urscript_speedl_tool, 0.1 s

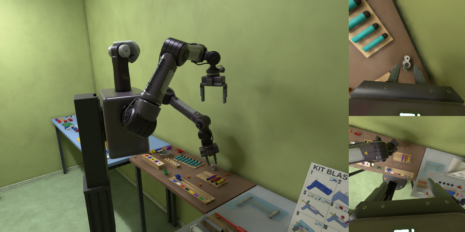R 186 254 1239, 0 100 0, 82 0 -58, 110. L 201 692 1424, 21 97 15, 97 -22 5, 35. Base. Camera 741, -1 26 97, 100 5 0

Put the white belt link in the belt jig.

speedl(in_tool([0.000, 0.000, 0.000, 0.00, 0.00, 0.00]), a=5) # right
rq_move(0) # right
speedl(in_tool([-0.002, 0.002, 0.078, 0.00, 0.00, 0.00]), a=5) # left
rq_move(174) # left
set_base([0.000, 0.000, 0.00])
